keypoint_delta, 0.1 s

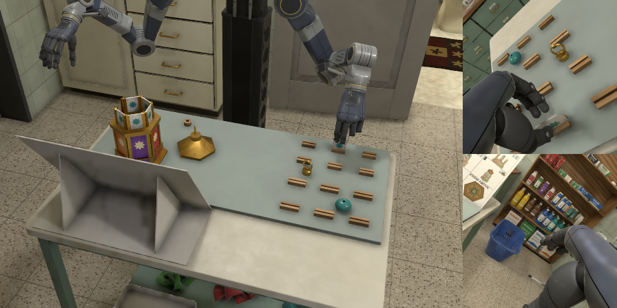R -531 808 1459, -11 90 -41, -23 -43 -87, 96, tips 15 -12 123, 21 106 124, 4 106 125, -13 107 122, -28 104 102. L 326 903 1207, 0 100 -1, 30 1 96, 18, tips 15 -30 124, 23 -63 125, 6 -63 125, -10 -40 66, -22 -39 60. Base. Camera 1813, 0 63 78, 100 -1 0

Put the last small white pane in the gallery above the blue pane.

R500500500500501500500500500 L499514500498499492503499510t500494500i500503501m500505500r500500500l500500500 B500500500
